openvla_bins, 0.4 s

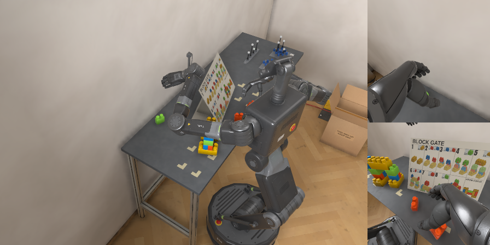R 432 -164 2092, -20 95 22, -94 -25 24, 80, tips 15 -1 125, 21 94 126, 4 94 126, -12 95 122, -28 96 107. L -67 -246 1913, -15 13 98, 98 -13 17, 80, tips 16 1 125, 21 -94 126, 4 -94 126, -13 -95 121, -27 -92 108. Base. Camera 1540, 0 -69 -72

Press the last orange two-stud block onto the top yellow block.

86 162 115 135 99 95 214 128 128 128 128 128 128 128 128 128 128 128 128 128 128 128 127 128 129 128 128 128 213 128 128 128 128 128 128 128 128 128 128 128 128 128 128 128 128 128 128
